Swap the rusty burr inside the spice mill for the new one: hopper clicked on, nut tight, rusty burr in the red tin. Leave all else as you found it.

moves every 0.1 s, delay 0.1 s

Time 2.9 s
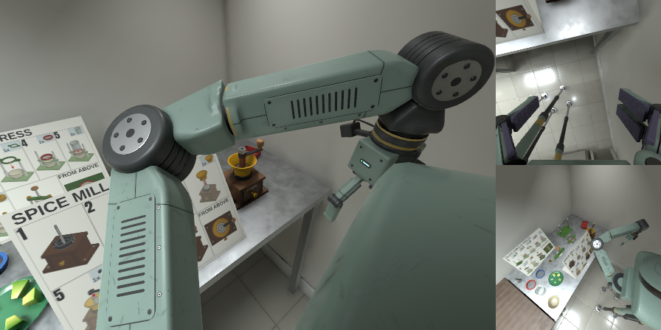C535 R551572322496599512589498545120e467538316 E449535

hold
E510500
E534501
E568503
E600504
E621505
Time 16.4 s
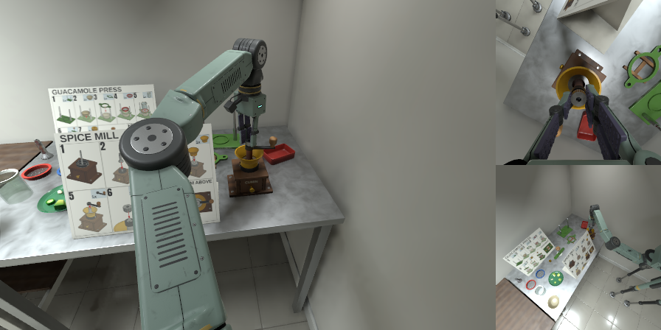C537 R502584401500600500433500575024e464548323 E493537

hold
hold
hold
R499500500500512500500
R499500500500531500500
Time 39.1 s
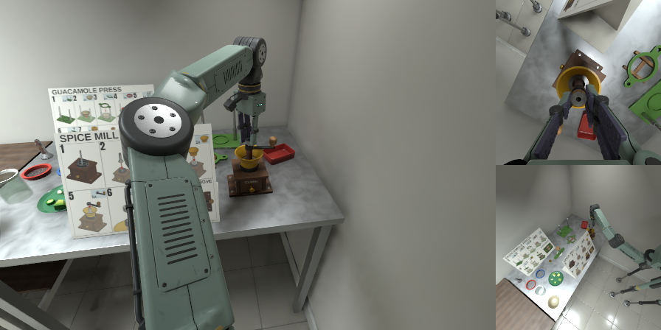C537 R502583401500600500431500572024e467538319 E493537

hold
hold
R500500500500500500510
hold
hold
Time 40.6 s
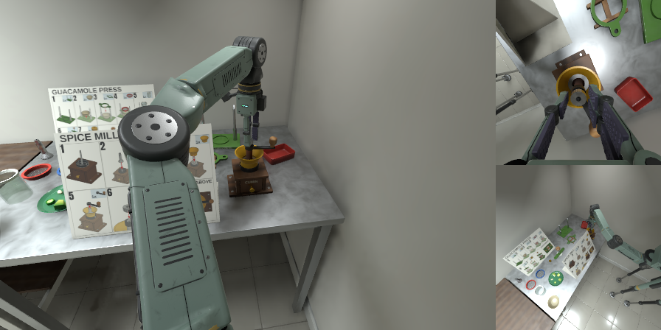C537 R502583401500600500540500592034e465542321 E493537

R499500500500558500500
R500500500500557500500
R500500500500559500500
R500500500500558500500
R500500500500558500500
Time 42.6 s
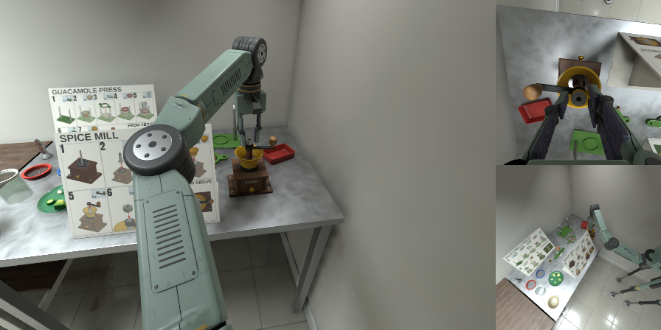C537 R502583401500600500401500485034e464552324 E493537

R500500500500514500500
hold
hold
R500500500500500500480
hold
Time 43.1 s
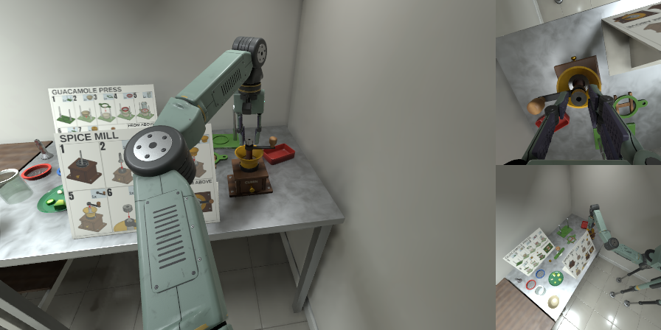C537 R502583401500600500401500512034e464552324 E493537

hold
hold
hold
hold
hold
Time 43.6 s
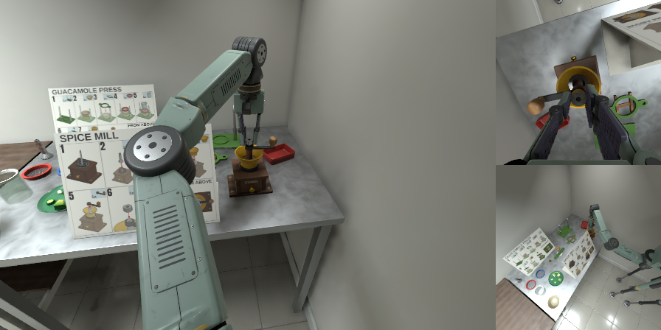C537 R502583401500600500401500512024e464552324 E493537

hold
R500500500500489500500
R500499500500469500500
R500499500500452500500
R500499500500444500500
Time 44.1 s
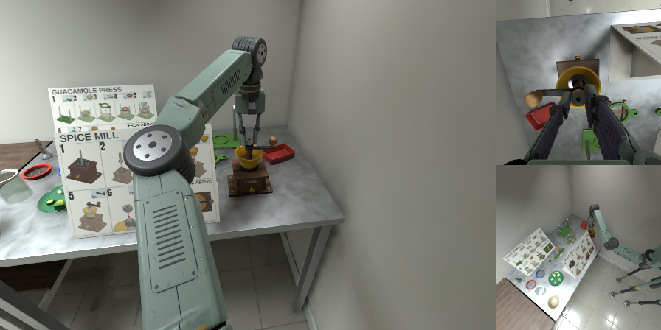C537 R502583401500600500401500483024e464552324 E493537

R500499500500443500500
R500499500500441500500
R500499500500442500500
R500499500500441500500
R500499500500442500500
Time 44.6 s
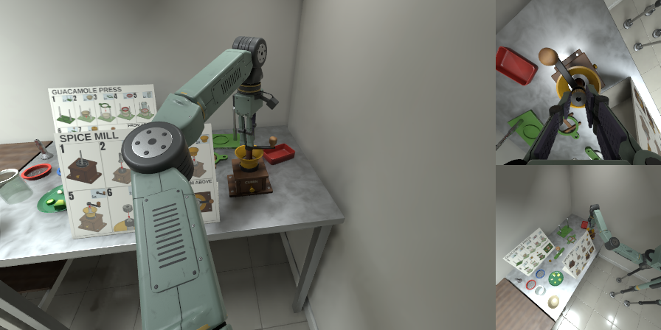C537 R502583401500600500463500407024e464550323 E493537

R500499500500442500500
R500499500500441500500
R500499500500441500500
R500499500500441499500
R500499500500443499500
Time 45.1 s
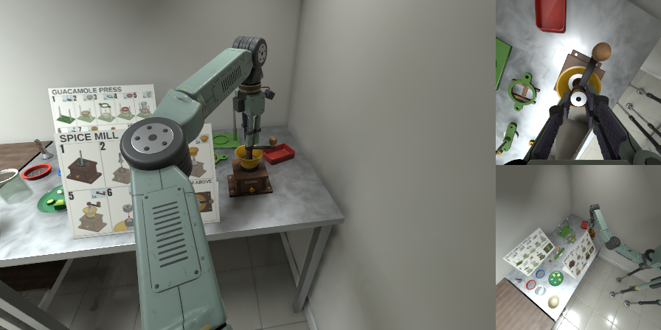C537 R502583401500600500562500421024e464548323 E493537

R500499500500441500500
R500499500500441500500
R500499500500442500500e501499500
R500499500500441500500
R500499500500443500500
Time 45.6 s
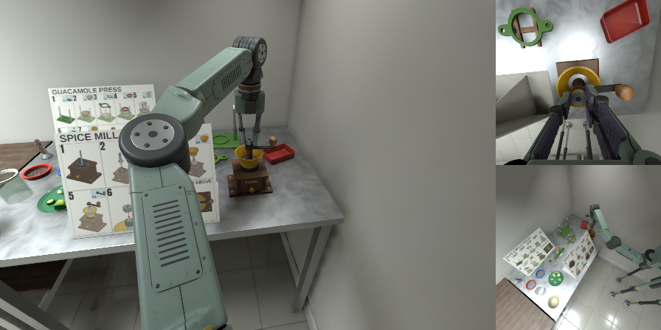C537 R502583401500600500599500514024e465546322 E493537

R500499500500442500500
R500499500500442500500
R500499500500442500500
R500498500500442500500
R500498500500442500500
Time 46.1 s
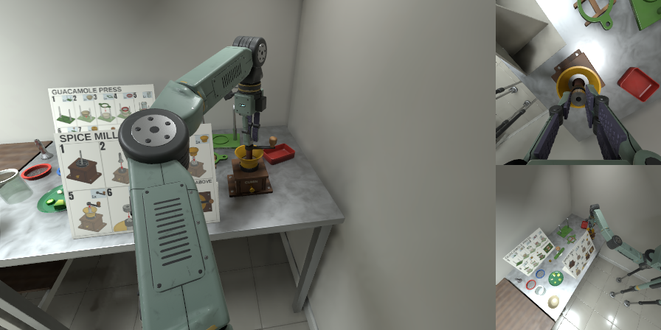C537 R502583401500600500538500593024e465543321 E493537

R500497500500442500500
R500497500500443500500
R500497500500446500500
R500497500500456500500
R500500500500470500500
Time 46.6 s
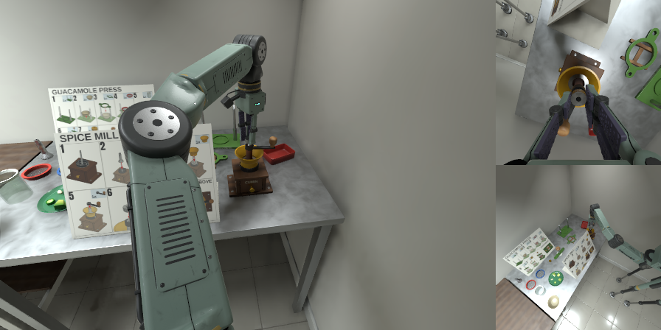C537 R502582401500600500443500582024e466540320 E493537

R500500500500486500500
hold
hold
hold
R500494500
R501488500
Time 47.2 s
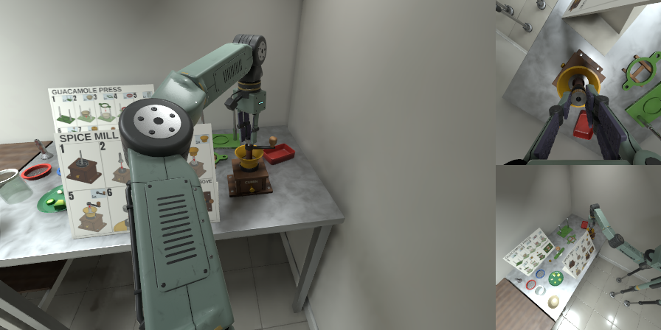C537 R502582401500600500428500570024e467539319 E493537

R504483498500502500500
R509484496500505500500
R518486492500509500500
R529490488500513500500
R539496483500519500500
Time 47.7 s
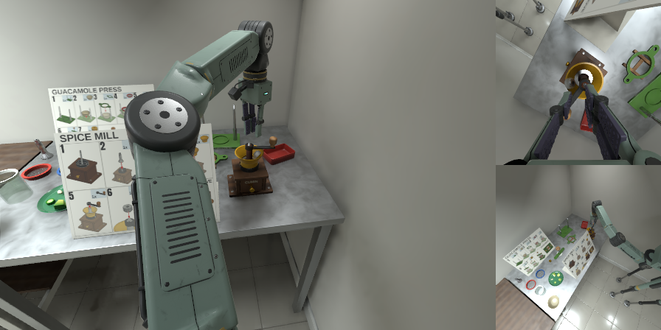C537 R507575399501600500435500576020e470536319 E493537

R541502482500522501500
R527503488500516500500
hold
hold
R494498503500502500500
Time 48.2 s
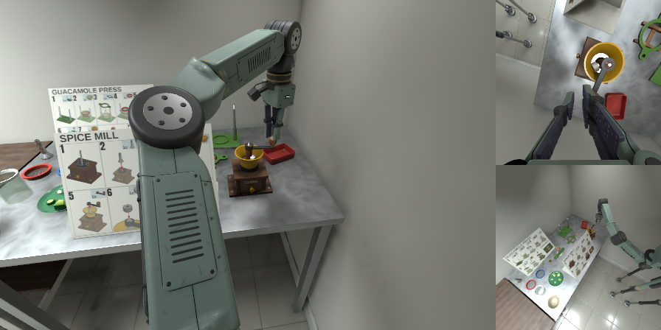C537 R520575393500600500455500590014e472535319 E493537

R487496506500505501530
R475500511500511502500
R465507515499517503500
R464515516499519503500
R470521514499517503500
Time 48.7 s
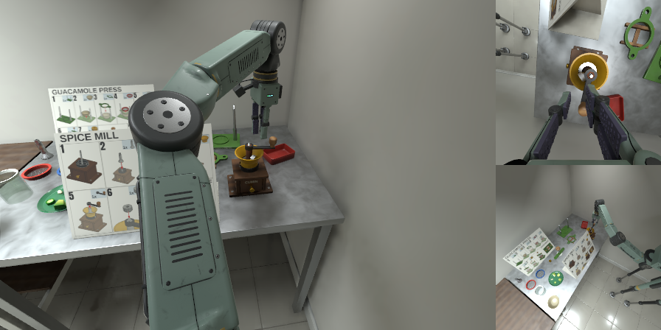C537 R509576398497600500473500596030e471536320 E493537

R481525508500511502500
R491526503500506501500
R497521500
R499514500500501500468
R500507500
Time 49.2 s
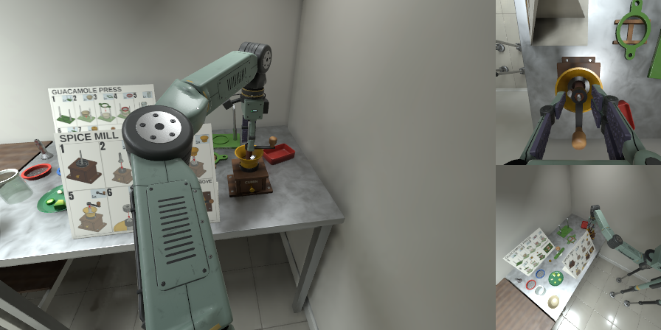C537 R502587401495600500487500599044e466542321 E493537

hold
hold
R500500500
hold
hold
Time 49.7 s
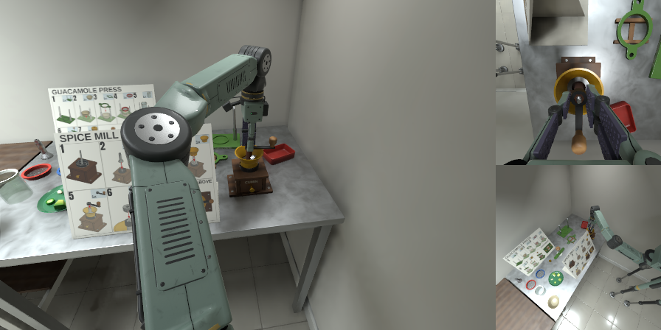C537 R502588401495600500487500599026e466543321 E493537

hold
hold
hold
R500494500
R500487500
R500480500
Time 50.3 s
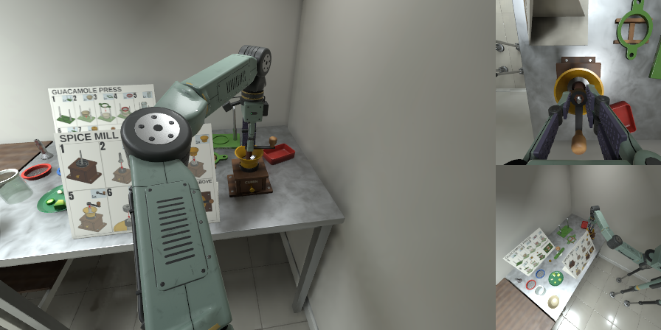C537 R502588401495600499487500599025e466543321 E493537

R501480499
R504484494500501500500
R509489487500503500500
R516496475500506500500
R522504466499509499500e479499490
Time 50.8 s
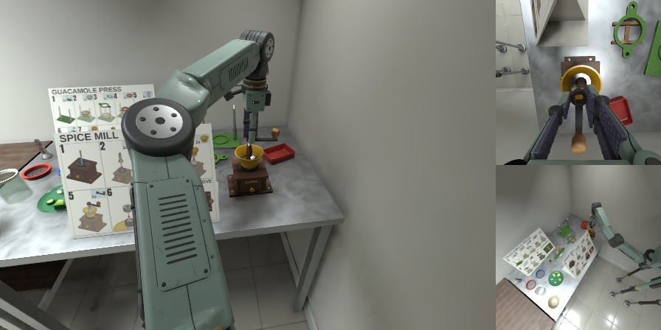C537 R504580398495600500489500599025e467539319 E493537

R526517463499512498500e475510493
R525528464499514498500e476514495
R522539467499516498500e478517497
R518545473499517497500
R515551479499517497500
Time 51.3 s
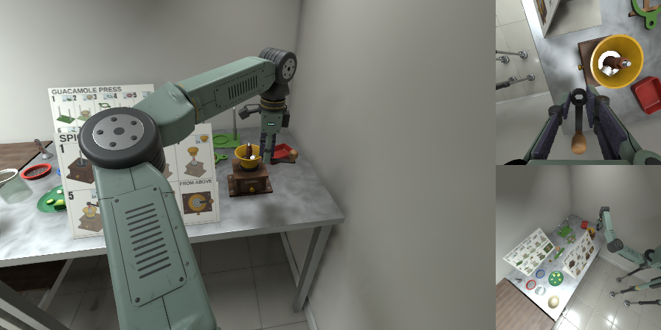C537 R516589381496600501511499599025e456542315 E493537

R511552485499515498500
R508555489499514498500
R504552494500512498500
R501545497500508499500
R501536498500505499500
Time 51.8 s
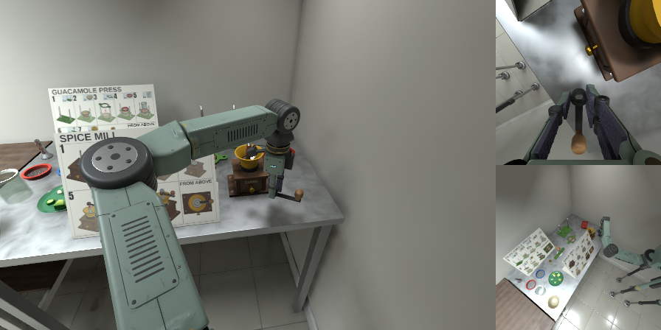C537 R521617373500600500537500593025e450555317 E493537

R501523499
R500515500
hold
R500502500500500500516
hold
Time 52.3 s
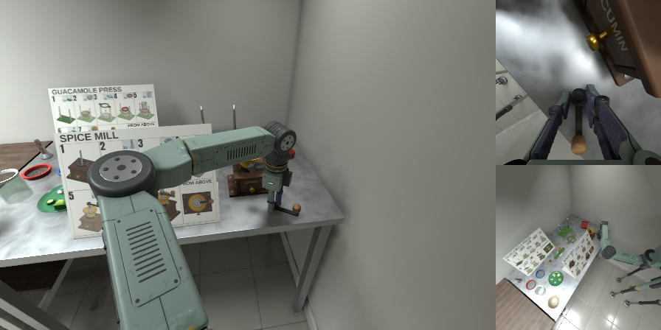C537 R521629373501600500541500591025e449560318 E493537

hold
hold
hold
hold
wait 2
R500490500
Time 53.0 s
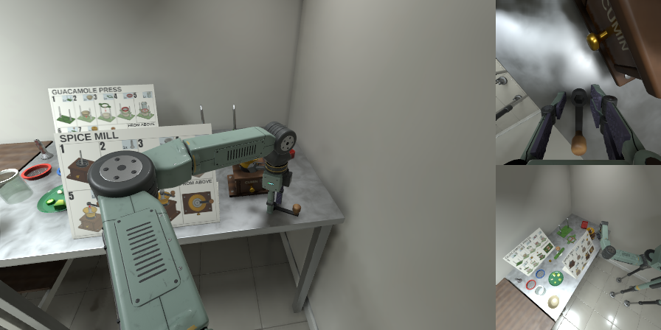C537 R521629373501600500541500591042e448560318 E493537

R500479500501501500500
R499465501504507500500
R499455502508513501540
R498449503511518501540e493478487
R497449504513521502540e491480485
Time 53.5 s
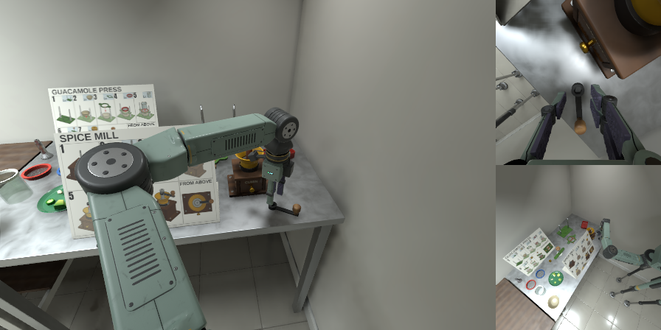C537 R521616373501600506549495587042e448554316 E493537

R495453506514523504540e491487487
R494458509514523505540e491497491
R493461511514523506540e491500492
R490463513514522507540
R487467517514521508537
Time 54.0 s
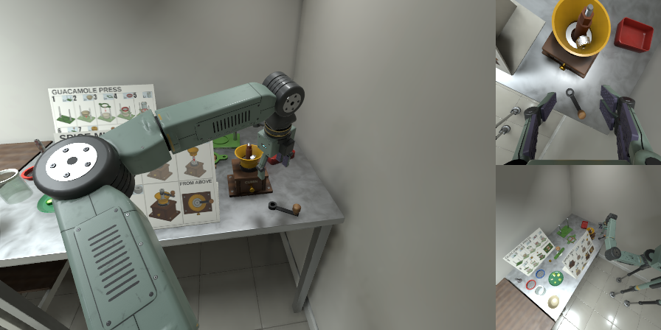C537 R518592377501595530580481557079e443548310 E493537

R484471522514521509500
R480482526513519510500
R478492530513519510500
R477507533513518510500
R478519534513517511500
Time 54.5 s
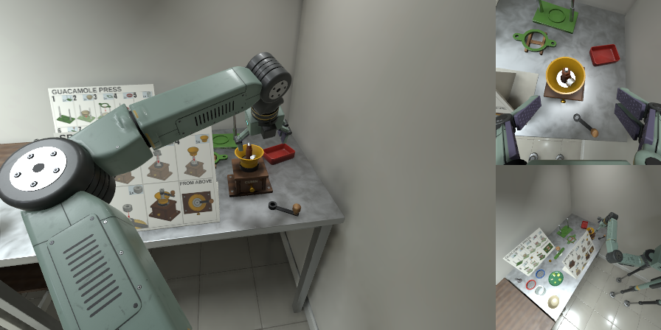C537 R510580388501586551597486521115e438547304 E493537

R483529530512514510500
R489534523509510508500
R495534517506506505500
R499529512
R501522508
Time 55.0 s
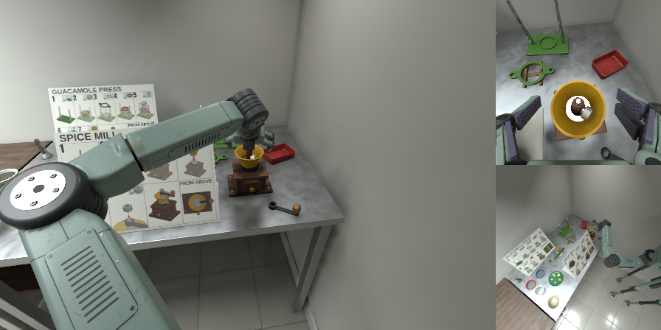C537 R502593402502576565600500497115e433556304 E493537

R500515505500500500464
R500507502
hold
hold
hold
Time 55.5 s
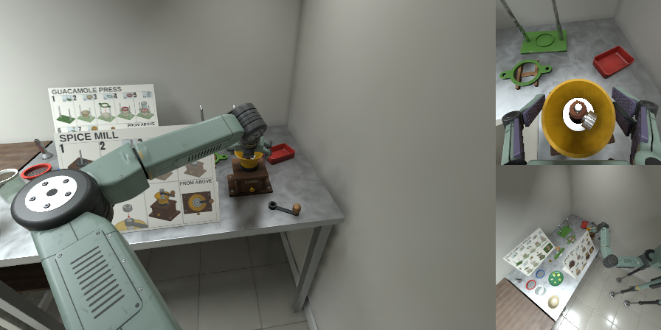C537 R502600405502576565600500496100e433560305 E493537

hold
hold
hold
hold
hold
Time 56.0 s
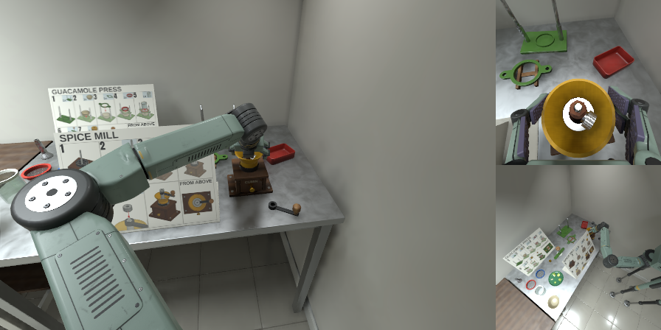C537 R502600405502576565600500497094e433560305 E493537

R500496500
R500493500
R500489500
R500490500
R502494499
R505497497
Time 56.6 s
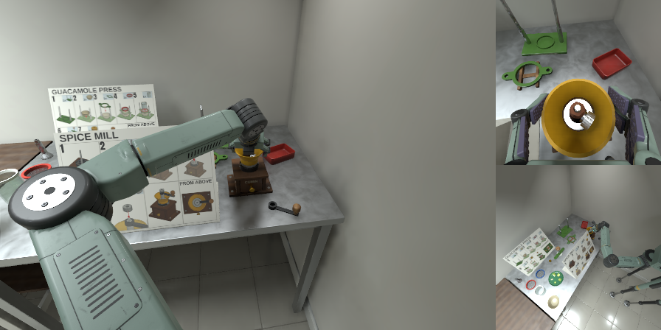C537 R502597405502576565600500496094e433559305 E493537

R507499495
R506499496
R504495498
R501491499
R500488500
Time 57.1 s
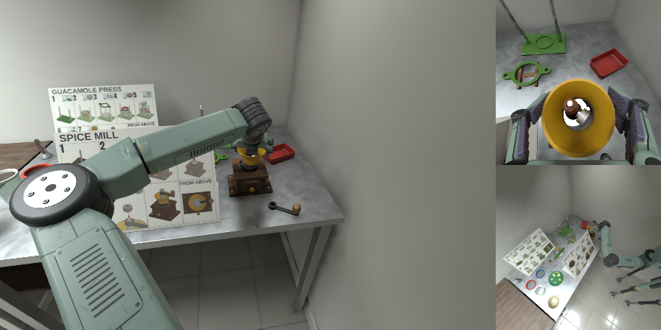C537 R505595403502576565600500497094e434557305 E493537

R499488500
R499489501
R499491501
R500494500
hold
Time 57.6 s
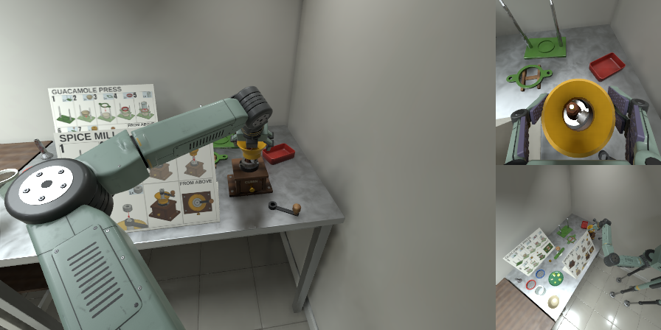C537 R504590403502576565600500497094e435555305 E493537

hold
hold
R499494500
R500487500
R500478500
R501474500
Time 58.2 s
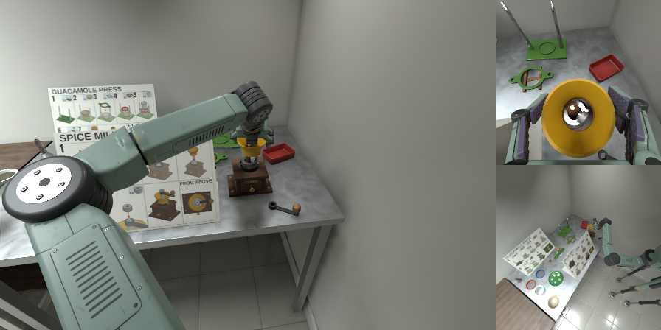C537 R504587403502576565600500497094e435553305 E493537

R502473500
R506476499
R515483499500501500500
R524492499500502500500
R536503498500504500500
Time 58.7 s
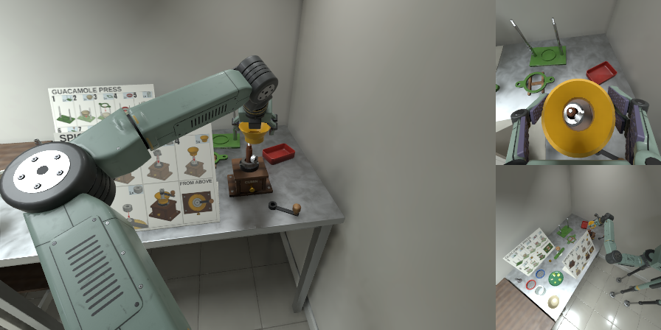C537 R507575403503576565600500496094e439548306 E493537

R544514497500505500500
R548524496500507500500
R546532497500507500500
R540538497500508500500
R536542497500508500500
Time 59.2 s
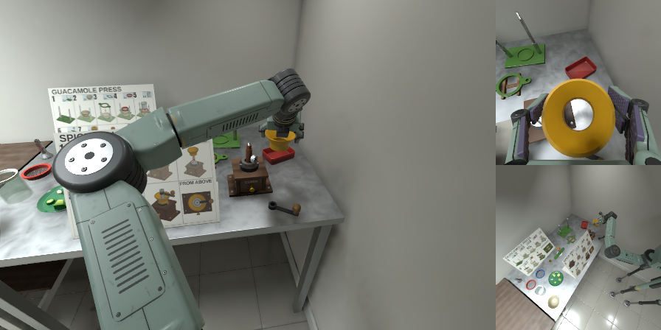C537 R529583401508576564599501487094e448550314 E493537

R531547497500508499500
R526551498500508499500
R518552499501507500500
R513553498501506500500
R508546498500504500500
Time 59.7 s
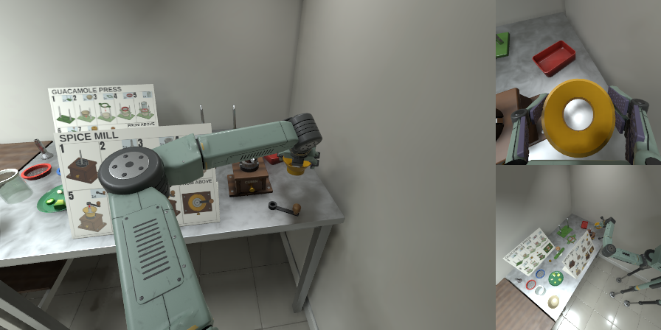C537 R544608400517576563596501473094e452561321 E493537

R503535499
R500524500500501500500
R499515500
R499507500
R500502500500500500520
